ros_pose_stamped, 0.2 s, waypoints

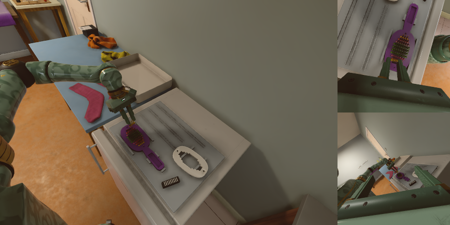R 384 -195 335, 31 95 -5, 87 -30 -39, 110. L 434 379 73, 14 -43 -89, -96 -28 -1, 18. Camera 300 -51 613, 42 53 -74, 84 -54 10
right_pose: {position: {x: 0.3835, y: -0.1954, z: 0.3353}, orientation: {x: -0.659, y: -0.302, z: -0.466, w: 0.507}}
right_gripper: {position: 0.1100}
left_pose: {position: {x: 0.4340, y: 0.3795, z: 0.0730}, orientation: {x: 0.777, y: -0.586, z: 0.189, w: 0.134}}
left_gripper: {position: 0.0184}

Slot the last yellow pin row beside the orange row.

right_pose: {position: {x: 0.3837, y: -0.1948, z: 0.3353}, orientation: {x: -0.659, y: -0.303, z: -0.465, w: 0.507}}
left_pose: {position: {x: 0.4204, y: 0.3857, z: 0.0466}, orientation: {x: 0.744, y: -0.626, z: 0.177, w: 0.150}}
left_gripper: {position: 0.0106}
